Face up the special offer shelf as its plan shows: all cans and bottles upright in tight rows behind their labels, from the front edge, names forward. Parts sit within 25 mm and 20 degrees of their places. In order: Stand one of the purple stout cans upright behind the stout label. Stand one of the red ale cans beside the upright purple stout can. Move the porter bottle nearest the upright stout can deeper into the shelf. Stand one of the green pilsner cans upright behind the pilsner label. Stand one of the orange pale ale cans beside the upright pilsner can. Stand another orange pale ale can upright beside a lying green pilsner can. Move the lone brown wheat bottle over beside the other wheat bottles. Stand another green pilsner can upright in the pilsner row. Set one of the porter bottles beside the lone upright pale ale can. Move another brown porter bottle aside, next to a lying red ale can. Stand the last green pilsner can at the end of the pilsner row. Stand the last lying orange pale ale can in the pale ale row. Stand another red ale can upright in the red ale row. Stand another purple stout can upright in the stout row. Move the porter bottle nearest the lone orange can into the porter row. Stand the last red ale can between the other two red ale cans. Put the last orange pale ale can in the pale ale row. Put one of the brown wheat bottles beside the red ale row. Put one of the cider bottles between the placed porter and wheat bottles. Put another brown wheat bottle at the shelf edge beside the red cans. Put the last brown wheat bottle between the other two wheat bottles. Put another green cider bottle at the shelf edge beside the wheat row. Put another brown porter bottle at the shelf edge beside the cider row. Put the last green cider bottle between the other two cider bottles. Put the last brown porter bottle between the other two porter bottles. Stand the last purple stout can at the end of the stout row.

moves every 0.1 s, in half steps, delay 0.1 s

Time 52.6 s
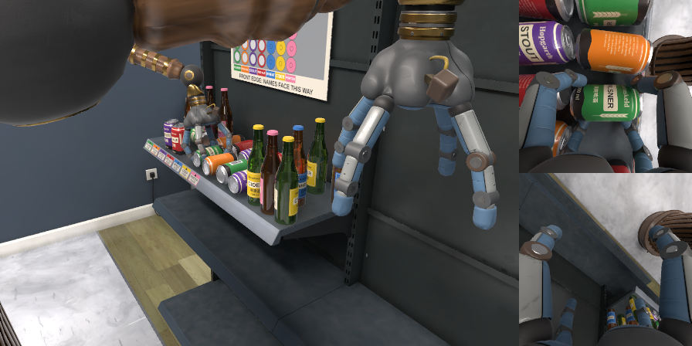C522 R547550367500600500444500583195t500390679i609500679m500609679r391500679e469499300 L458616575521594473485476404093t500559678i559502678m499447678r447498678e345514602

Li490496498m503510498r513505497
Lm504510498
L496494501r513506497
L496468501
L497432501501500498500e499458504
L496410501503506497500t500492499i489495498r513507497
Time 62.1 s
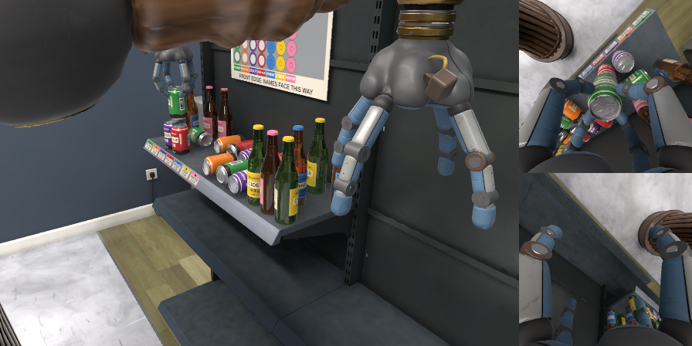C522 R547550367500600500444500583195t500390679i609500679m500609679r391500679e469499300 L425564607501600500436501577059t500539677i540500677m500460677r461500677e324466596

L418508614502452501500e459510496
L419520612502454501500e466520501
L426544599502460501500e478536507
L437570584502466501500e490548511
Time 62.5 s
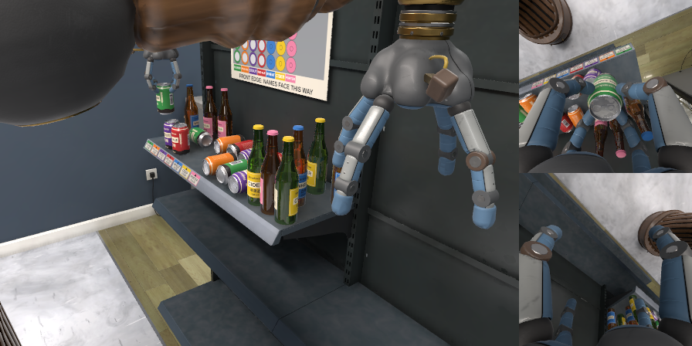C522 R547550367500600500444500583195t500390679i609500679m500609679r391500679e469499300 L408567633500600499412501548059t500539677i540500677m500460677r461500677e313468596

L452588566502472501500e499558515
L467594548502480501500t500476488i464499481m499537480e506562515
L483592526503490499500e511554512
L493580508504496499500e515548512
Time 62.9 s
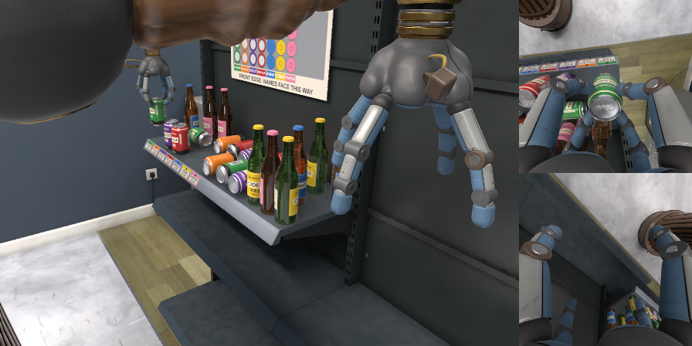C522 R547550367500600500444500583195t500390679i609500679m500609679r391500679e469499300 L396585648500600499404500528059t500539677i540500677m500460677r461500677e311481598

L499554497e514536509
L499532496502500501500t500481491i472500487m499529486r529500485e511518504
L499512496t500493497i490500496m500510496r511500496
Lt500501500i501500500m500499500r499500500
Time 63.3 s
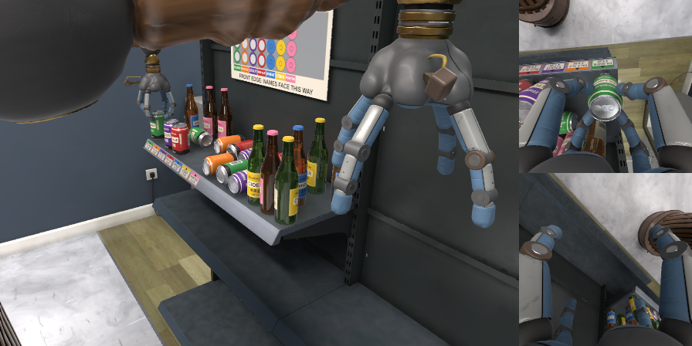C522 R547550367500600500444500583195t500390679i609500679m500609679r391500679e469499300 L396599650500600500403500526059t500539677i540500677m500460677r461500677e313488600

L499498497t500501500i501500500
Lt500501500m500499500r499500500
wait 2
Lr501500499
Lt500499499
L499498497r502500499
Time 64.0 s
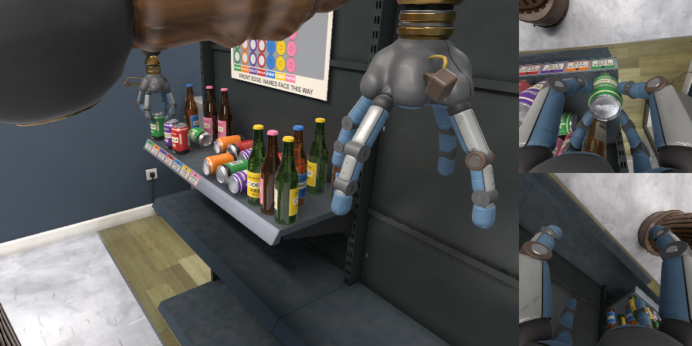C522 R547550367500600500444500583195t500390679i609500679m500609679r391500679e469499300 L396600650500600500403500526065t500542678i542500678m500458678r458500677e313488600

hold
Lt500498500
Lm500501500
hold
L499492497t500501499i502499499m500498499r500499500
L501462498t500510500i510499500m500490500r490499501
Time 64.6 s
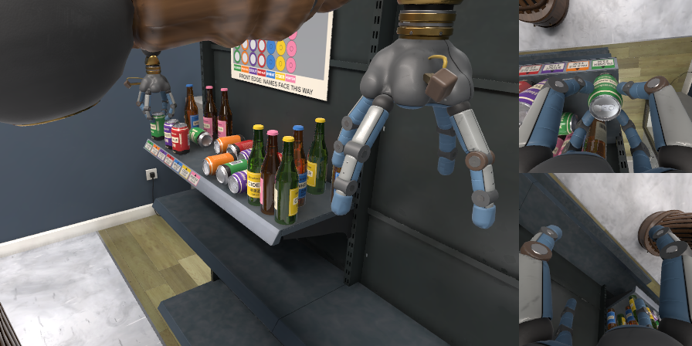C522 R547550367500600500444500583195t500390679i609500679m500609679r391500679e469499300 L396600650500600500403500526064t500541677i542500678m500458678r459500677e313488600

L501428496t500519500i519500500m500482500r481499501
L506412489499494497500t500521501i519500501m500481501r478500501e499448491
L512418477496488499500t500513501m500487501r486501500
L525448464496484499500t500505501i506500501r493501500
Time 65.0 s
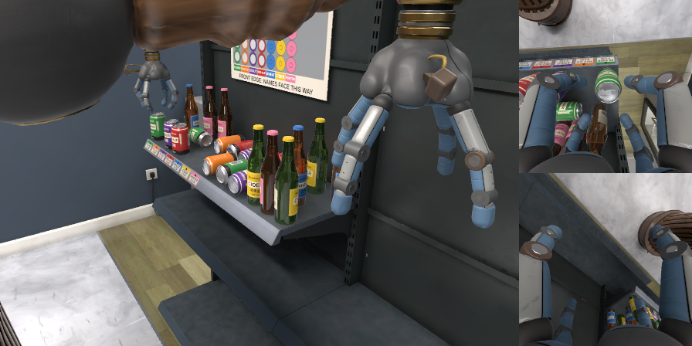C522 R547550367500600500444500583195t500390679i609500679m500609679r391500679e469499300 L397584648501600500403501523101t500561678i560500678m500440678r440499678e311481598

L537484454494476498500
L548500440492468497500e528496505
L557502427491462497500e532492505
L569500412489456496500e543488504
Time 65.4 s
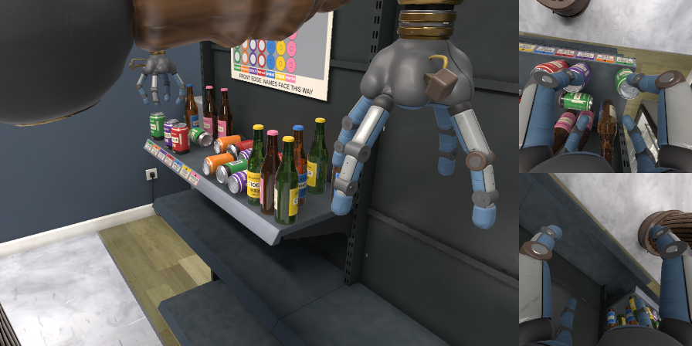C522 R547550367500600500444500583195t500390679i609500679m500609679r391500679e469499300 L407580636503600496400503502107t500564679i564500679m500437679r436500678e314476598

L577498400488450498500e547490504
L582496391486446497500e556490504
L585498390484446499500e558496505
L584498391483446500500e564496503
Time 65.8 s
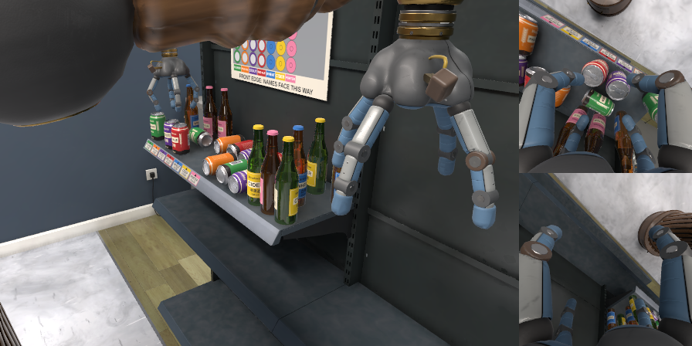C522 R547550367500600500444500583195t500390679i609500679m500609679r391500679e469499300 L425580613507599489407502462107t500564679i564500679m500437679r436500678e324472598

L584500391483444500500e570494501
L583500393482444502500e575494498
L584498391482446502500e575498496
L580498396482450502500e574500494
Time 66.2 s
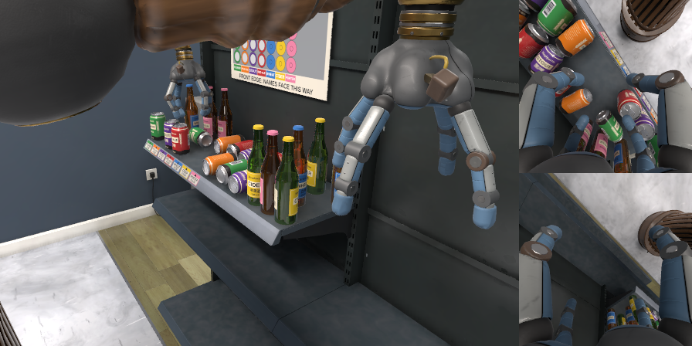C522 R547550367500600500444500583195t500390679i609500679m500609679r391500679e469499300 L445580589511597480432493427107t500564679i564500679m500437679r436500678e339469598

L573504405482454502500e572504493
L562526420484460503500e570516494
L551550433486466504500e569532496
L541570449489474502500e559544499
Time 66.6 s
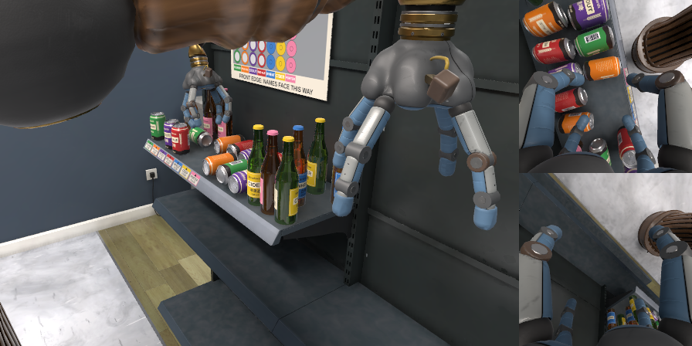C522 R547550366500600500444500583195t500390679i609500679m500609679r391500679e469499300 L461584568516595474461482410107t500564679i564500679m500437679r436500678e355469596

L530578462493480502500
L517564476496488501500
L506540487498494499500
L500518494499496497500
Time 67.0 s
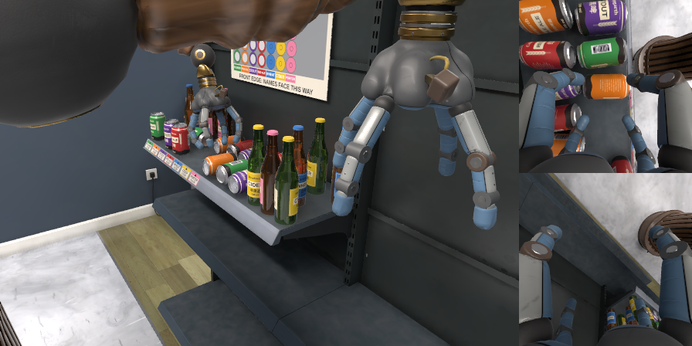C522 R548550367500600500444500583195t500390679i609500679m500609679r391500679e469499300 L467599561517594471474476407107t500564679i564500679m500437679r436500678e366478596

hold
hold
hold
hold
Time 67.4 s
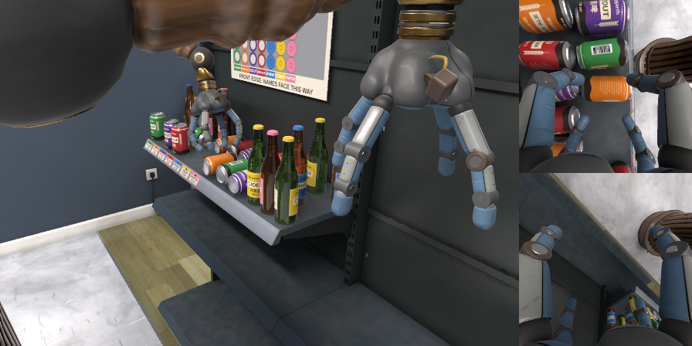C522 R547550366500600500444500583195t500390679i609500679m500609679r391500679e469499300 L467600560518594471475476406107t500564679i564500679m500437679r436500678e366480596

hold
L497500503
hold
L495498502
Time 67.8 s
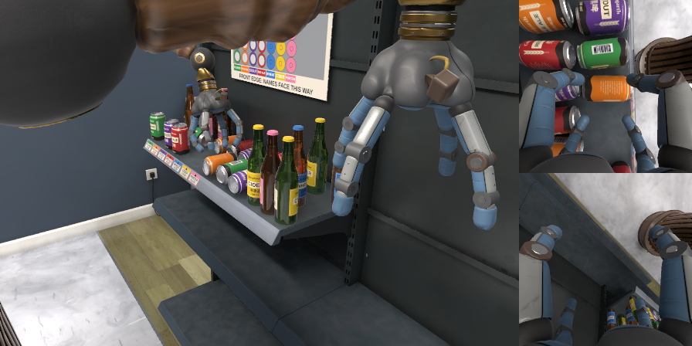C522 R547550367500600500444500583195t500390679i609500679m500609679r391500679e469499300 L468601560518594471475476406107t500564679i564500679m500437679r436500678e366480596

hold
hold
hold
L501514496
L503532491
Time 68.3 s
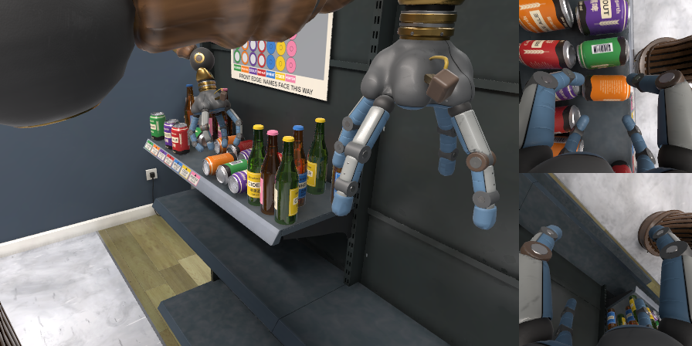C522 R547550367500600500444500583195t500390679i609500679m500609679r391500679e469499300 L467601560518594471475476406107t500564679i564500679m500437679r436500678e366480596

L505548485e534532495
L508554484e536534493
L506544487
L501526492
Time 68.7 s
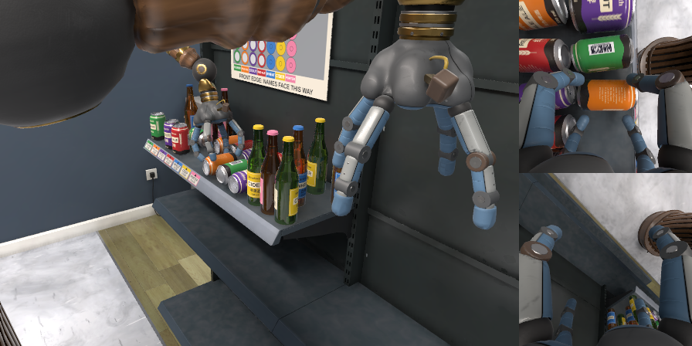C522 R547550367500600500444500583195t500390679i609500679m500609679r391500679e469499300 L469611557518594470475475406107t500564679i564500679m500437679r436500678e371486595

L496510501
L495504502
L495504502
L497506501t500498500i497500500m500502500r502500500
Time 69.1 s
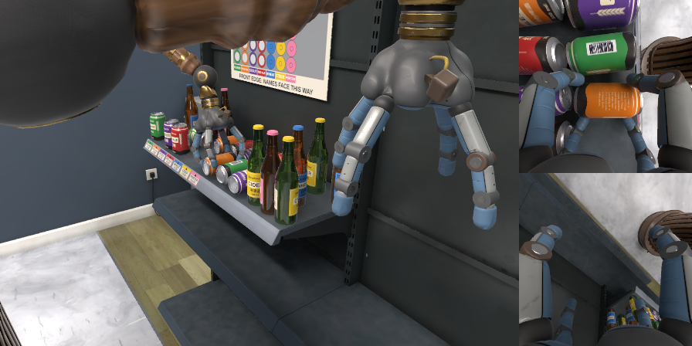C522 R547550367500600500444500583195t500390679i609500679m500609679r391500679e469499300 L470615557518594471475476406107t500564679i564500679m500437679r436500678e373488595

L498506499t500500501i499500500m500508500r508500500
L498504499m500505500r505500500
Lt500501500i501500500m500505500r504500500
Lm500505500r504500500
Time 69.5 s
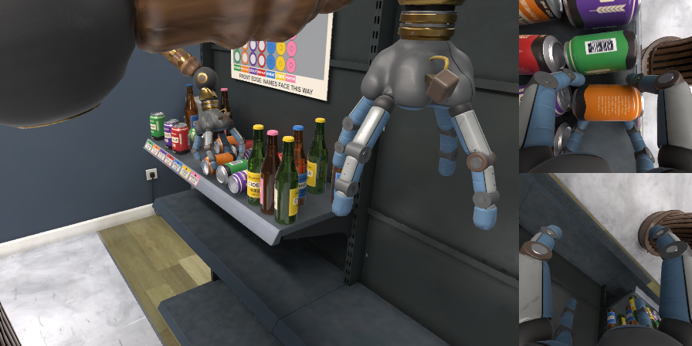C522 R547550367500600500444500583195t500390679i609500679m500609679r391500679e469499300 L470616557518594471475476406102t500564679i563500679m500442679r441500678e373489595

hold
Lm500505500r504500500
Lm500499500r504500500
Lm500499500r504500500
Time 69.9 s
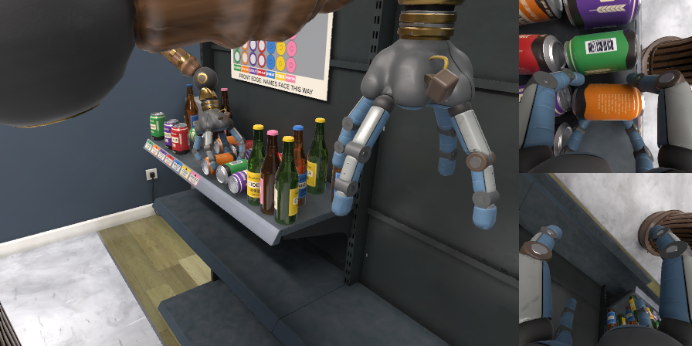C522 R547550367500600500444500583195t500390679i609500679m500609679r391500679e469499300 L470616557518594471475476406099t500564679i564500679m500446679r445500678e373489595

Lt500497499i496500499m500504499
Lt500492499i489500499m500511498r508500498
Lt500489498i484500497m500516496r514500496
Lr515501496
Lm503513496
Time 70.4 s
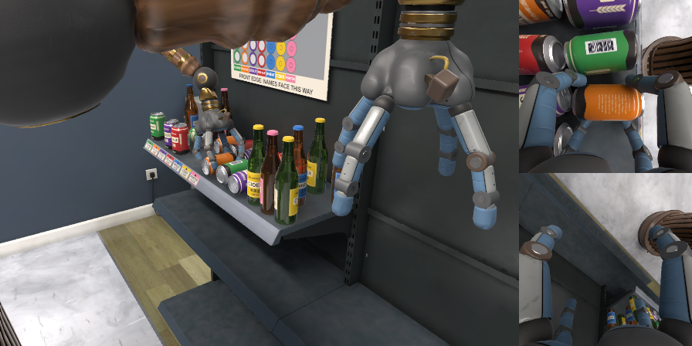C522 R547550367500600500444500583195t500390679i609500679m500609679r391500679e469499300 L470616557518594471475476406092t500561678i559502678m498449678r448498678e373489595

Li489497498m504512497r512504497
Li489496498
L496492501
L496464501
L497434501503502499500i489495498r512505497e491456497
L493416502504508495500e484446497
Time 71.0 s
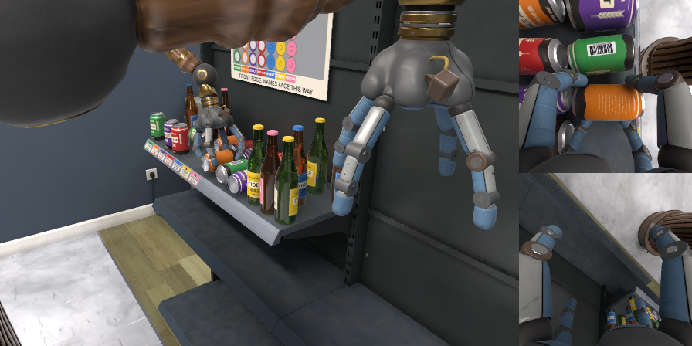C522 R547550367500600500444500583195t500390679i609500679m500609679r391500679e469499300 L470611557518594471475476406092t500561678i559502678m498450678r449498678e372488595

L490420503507514492500i489494498m505512497r512506497e475452500
L489450507512520485500e477468500
L487484508513526481500e480484502
L486498510517530481500i489494498r512507497e482490502
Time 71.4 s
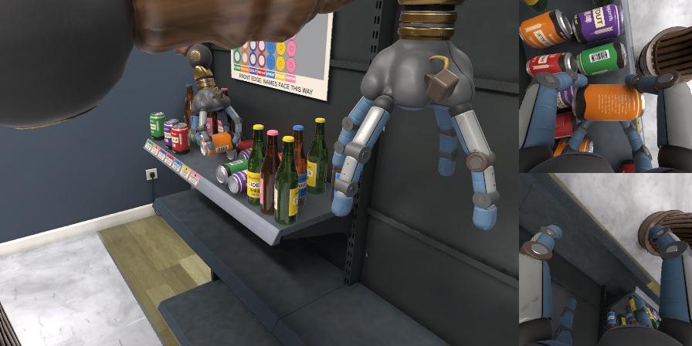C522 R547550366500600500444500583195t500390679i609500679m500609679r391500679e469499300 L469598558523594476461486409092t500561678i559502678m498449678r449498678e367476595

L486498510520532479500e474504508
L484498509522534478500e466512512
L484496509524534479500i489493498m506512497r512508497e471508509
L484496509526534479500e469516510
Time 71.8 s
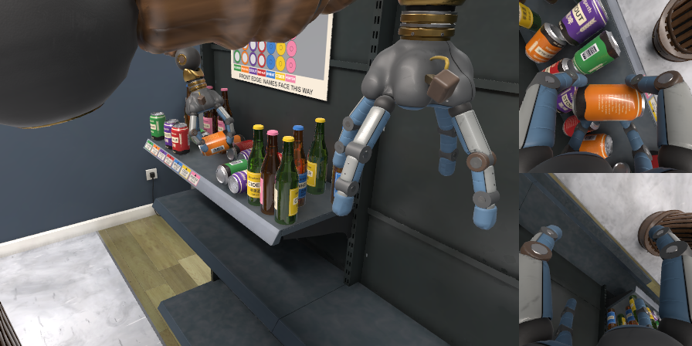C522 R547550367500600500444500583195t500390679i609500679m500609679r391500679e469499300 L467598560533593484438508422092t500561678i559502678m497450678r449499678e360475596

L484498509525534481500e469518510
L482500511527534482500
L483498511532536481500t500491498i489492498m507511497r512508496
L483498511534536482500
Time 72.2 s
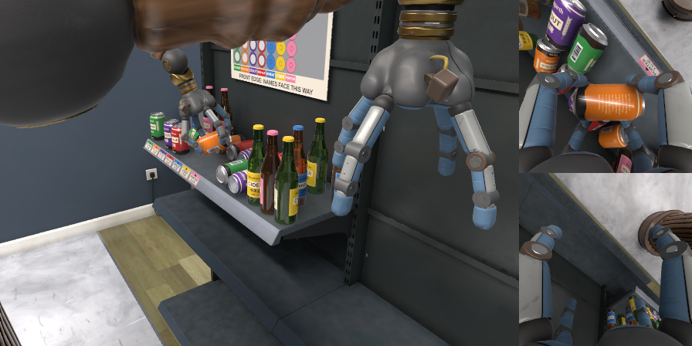C522 R547550367500600500444500583195t500390679i609500679m500609679r391500679e469499300 L464598563543590493423533446092t500561678i559502678m497450678r449499678e353476598

L482498511536534483500
L482498511537534485500
L483498511539536486500m508511497r512509497
L483498511541536487500e479522505
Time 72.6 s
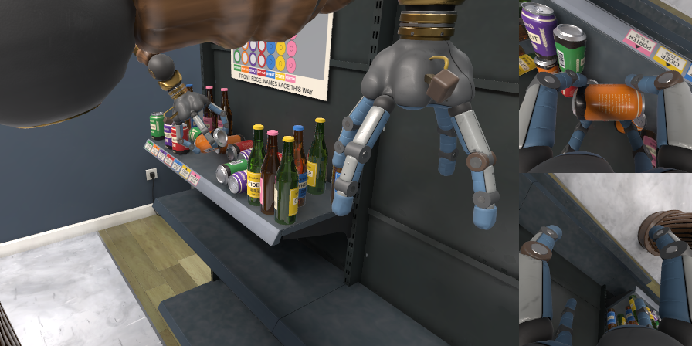C522 R547550367500600500444500583195t500390679i609500679m500609679r391500679e469499300 L461598566554584504418553481092t500561678i559502678m497450678r449499678e346479600

L481498512544534488500e479524505
L480500514550536490500e484524505
L478500514555538489500i489491498m509511497e486524504
L478500516560540491500
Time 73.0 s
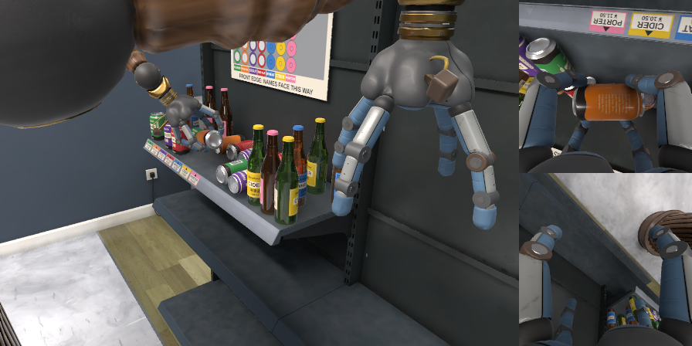C522 R547550367500600500444500583195t500390679i609500679m500609679r391500679e469499300 L458598569564575517424559526092t500561678i559502678m498450678r449500678e341484601

L478500516568540494500
L477500517575538496500e523514502
L475502519583538499500e540510499
L474502521587534505500
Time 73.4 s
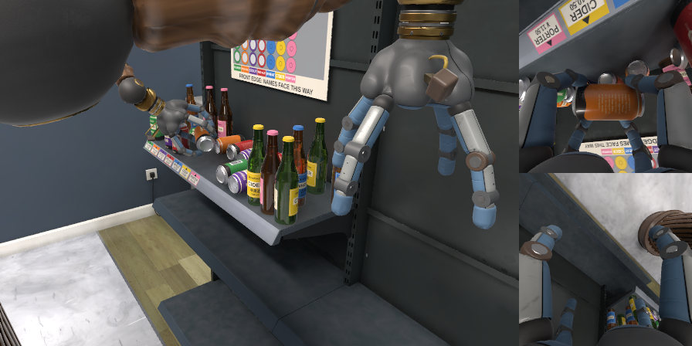C522 R547550367500600500444500583195t500390679i609500679m500609679r391500679e469499300 L454598573574559532442533574092t500561678i559502678m498450678r449499678e341488602

L476502519588530507500
L479500518584524508500e522554503
L480502516575518509500e472594507
L478504516566510510500e456598506
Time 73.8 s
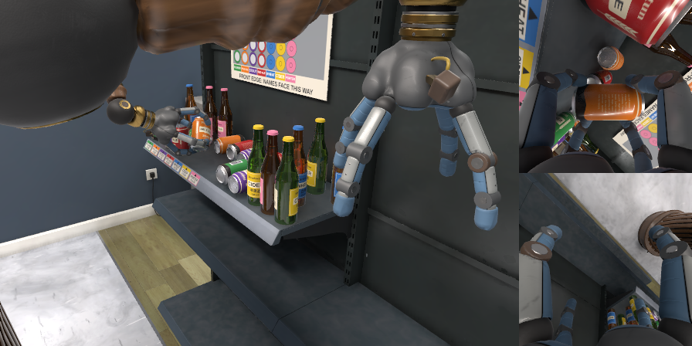C522 R548550367500600500444500583195t500390679i609500679m500609679r391500679e469499300 L450598578580537546461474588092t500561678i560502678m498450678r449499678e349494602

L480506514556506509500e455590501
L486516510546504507500i488490497m510511496e465580498
L489526507536504506500e487566494
L492526504524502504500e492552493
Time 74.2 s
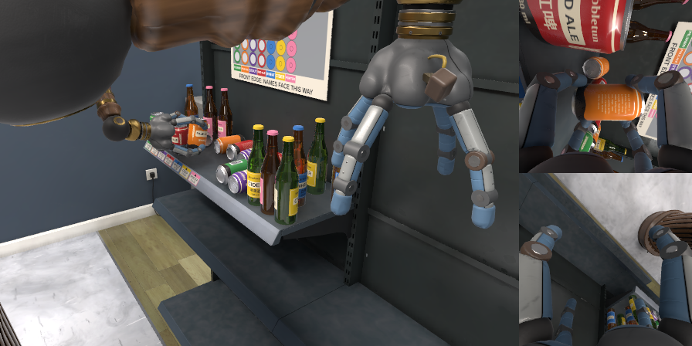C522 R547550367500600500444500583195t500390679i609500679m500609679r391500679e469499300 L447600581581523554469438572092t500561678i560501678m499449678r449499678e340513602

L495520502514500503500e487542494
L495510502e491524495
hold
hold
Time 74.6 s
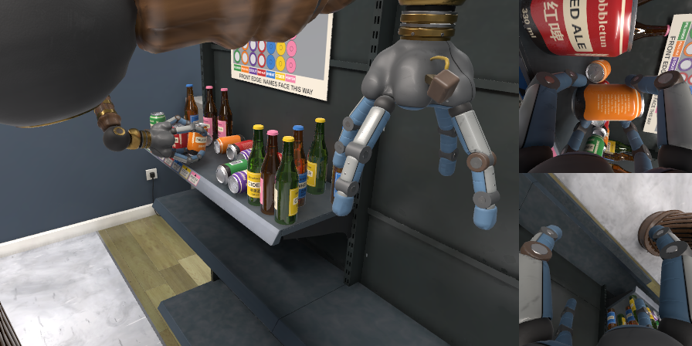C522 R547550367500600500444500583195t500390679i609500679m500609679r391500679e469499300 L446604582581519556471431566092t500561678i560501678m499449678r449498678e338522601

hold
L499508497
L499518497e494528494
L497522497e488536492
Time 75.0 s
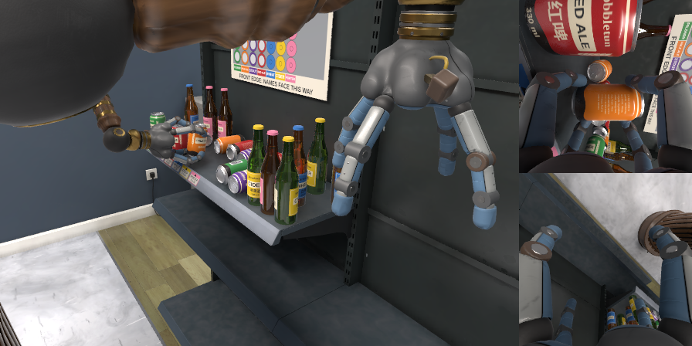C522 R547550367500600500444500583195t500390679i609500679m500609679r391500679e469499300 L446606581581519555471431566092t500561678i560501678m499449678r449498678e338522601

L495520496499500497500t499494499i491496498m504509498r508504498e492530493
L497510497t500498500i497498500m502503500r503502500e497516497
Lt500501500i501500500m500499500r499500500e501506498
L497496501t500502500m500499500r499501500e490504499
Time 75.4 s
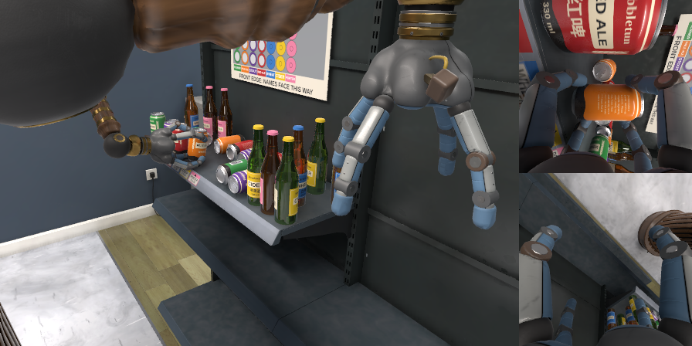C522 R547550367500600500444500583195t500390679i609500679m500609679r391500679e469499300 L446609581581519556470431566093t500561678i560502678m499448679r449497678e335528599

L497494501499500502500t500502500i502499500m500498500r498502500e480508497
L495492502496500505500t500503500i502499500m500498500r497502500e477498500
L493490502492500510500t500503500i504499500m500497500r496500500e477482505
L496488501486500521500t500501500i503500500r497500500e475470506
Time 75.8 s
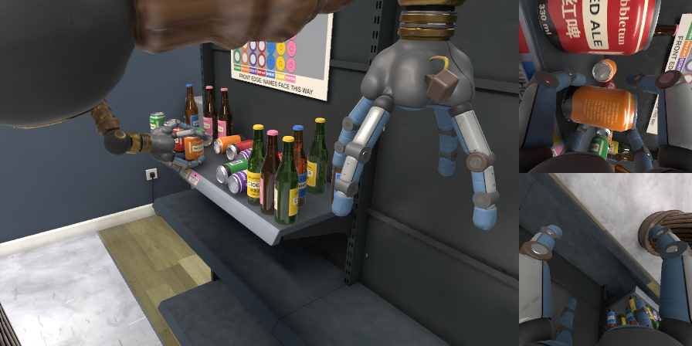C522 R547550367500600500444500583195t500390679i609500679m500609679r391500679e469499300 L446608581580523555473432568098t500564678i563501678m498446679r447499678e331529599

L496488501482500528500t500498500i501500500e476456509
L496486499476500532500t500498500i498500500e500428513
L496484501472500537500i498500500m501497500r497500500e528390516
L498484499472502539500i499500500
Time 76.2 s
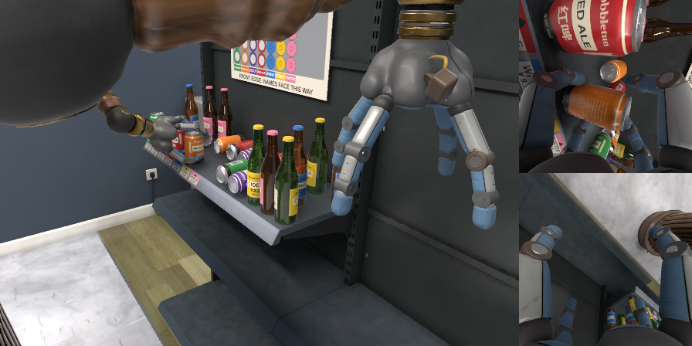C522 R547550367500600500444500583195t500390679i609500679m500609679r391500679e469499300 L445607581572547550487438578100t500563678i564501678m498444679r444498678e328519601

L498484499473502541500i500499500m501494500r493501500
L497484501473500541500t500501500m501495500
L497482501474500540500r495501500
L497484501474500538500t500495500i495500500m500507500r507501500
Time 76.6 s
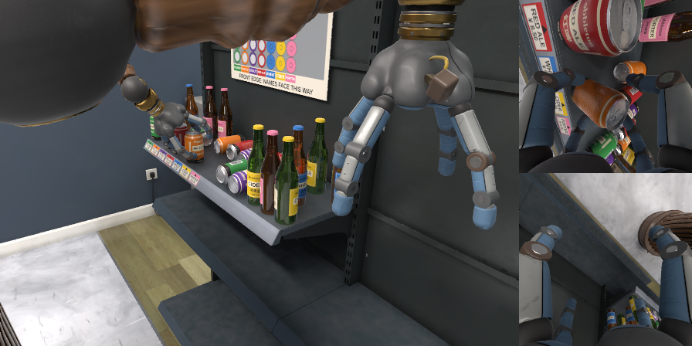C522 R547550367500600500444500583195t500390679i609500679m500609679r391500679e469499300 L445605580554576537503454589105t500563678i563500679m500438679r438499678e338490602

L497486501476500534500t500489500i489500500m500512500r512501500
L497488503479500531500t500489500i488500500m500512500
L498488506481498530500t500490500i489500500m500505500r504500500
L500488506482494528500t500496500i496500500m500504500r504500500e561442464
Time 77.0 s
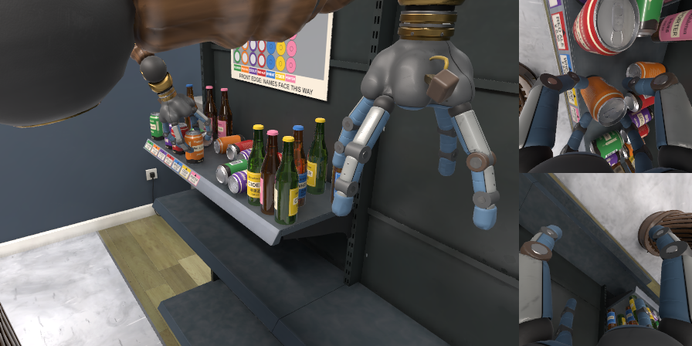C522 R547550367500600500444500583195t500390679i609500679m500609679r391500679e469499300 L444603580534591523512471595084t500553678i553500679m500449679r448500678e353465595

L501488504480492527500t500497500i496500500e534476482
L499490504481490525500i496500499m500506499r505500499e515512501
L498492506481484525500t500501500i500499500m501500500r499500500e500546519
L497494503480476523500t500497500i495500499m500505499r505500499e490568528
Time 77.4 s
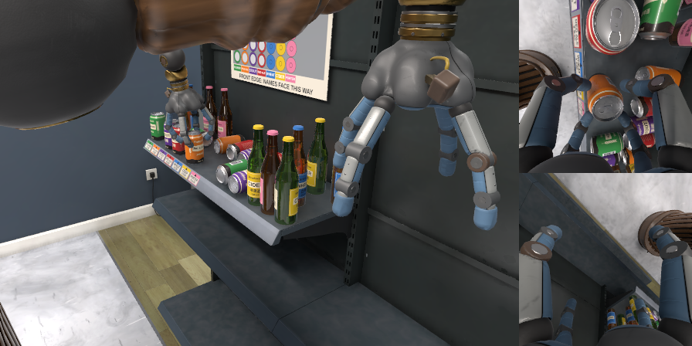C522 R547550367500600500444500583195t500390679i609500679m500609679r391500679e469499300 L444600580514598511509487599076t500549678i548500678m500453678r452500678e360458591

L496496501481466519500t500499501i501500501m500499501r500500501e486576529
L496498501487456513500t500498500i496500500m500504500r504500500e483574526
L497498501494446506500t500501501i502500501m500498501r498500501
L497498501497436503500t500501500m500498500
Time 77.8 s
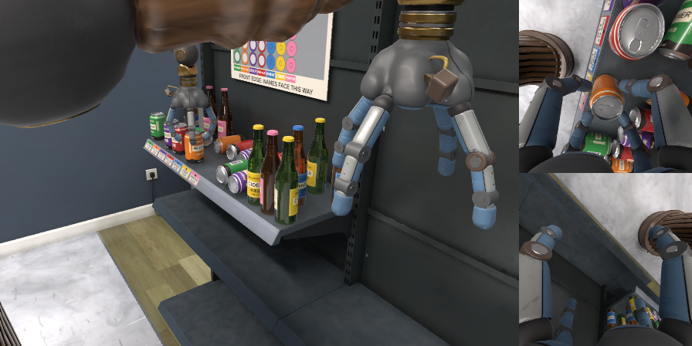C522 R547550367500600500444500583195t500390679i609500679m500609679r391500679e469499300 L443600580501600500480500598073t500547679i546500678m500454679r454500678e356472597

L497498501500422500500
L496500501500414500500r499500500e512492496
L496500501500410500500
L497500501500408500500
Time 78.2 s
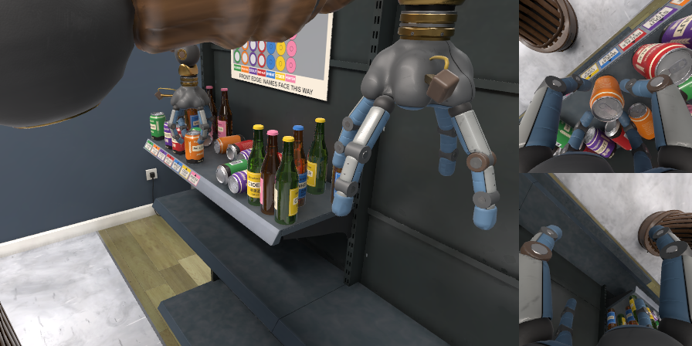C522 R547550366500600500444500583195t500390679i609500679m500609679r391500679e469499300 L443599579500600500427500568077t500549679i548500679m500452679r452500679e356473597

L497500501500414500500e495522507
L497500501500426500500
L495500502500446500500
L496498501501466498500
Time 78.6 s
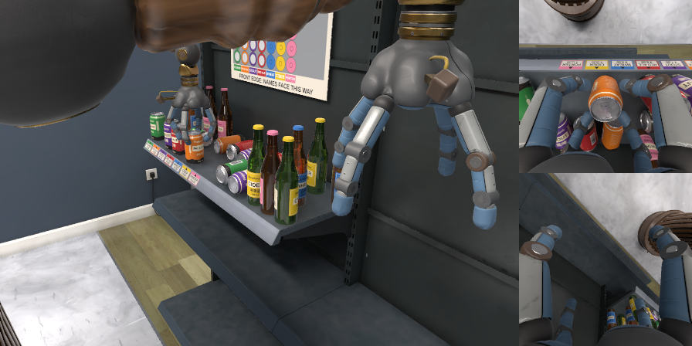C522 R547550367500600500444500583195t500390679i609500679m500609679r391500679e469499300 L443600580500600500401500513077t500549679i548500679m500452679r452500679e356474597

hold
L498498499500498500500
hold
hold
